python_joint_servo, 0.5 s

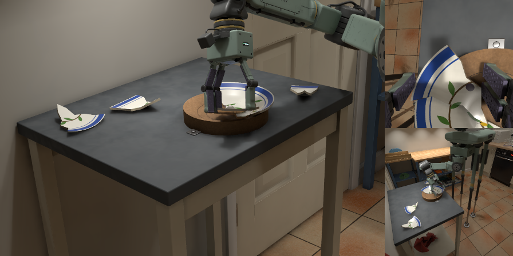R joints 68 82 -69 125 -64 95 -7, 564 43 56, -15 41 -90, 91 -29 -29, 85. Torso joints 619. Base. Camera 190 1085 496, 37 -84 -40, -92 -39 -5
arm.servo_j([1.183, 1.427, -1.198, 2.189, -1.111, 1.663, -0.128])
arm.gripper.move(0.085)
torso.move(0.619)
base.move(0.000, 0.000, 0.000)

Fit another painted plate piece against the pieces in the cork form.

arm.servo_j([1.198, 1.408, -1.222, 2.201, -1.135, 1.657, -0.140])
arm.gripper.move(0.080)
